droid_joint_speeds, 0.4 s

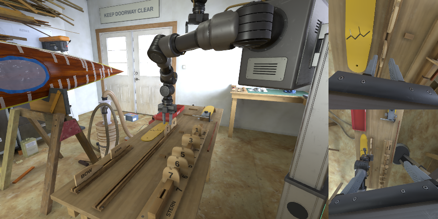R joints 148 -9 -128 75 -58 67 -145, 501 1 601, 0 0 -100, -65 -76 0, 110. L joints 86 11 -128 74 -52 7 -85, 568 166 90, -1 0 -100, -87 -49 1, 32. Torso joints 934. Base. Camera -179 776 455, 76 -59 -28, -62 -79 0

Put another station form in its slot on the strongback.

[-0.01, -0.01, 0.00, -0.01, 0.00, 0.00, 0.00, 0.00, -0.16, -0.01, 0.08, -0.18, -0.02, -0.05, -0.14, 0.71, 0.001, 0.000, 0.000, 0.000]
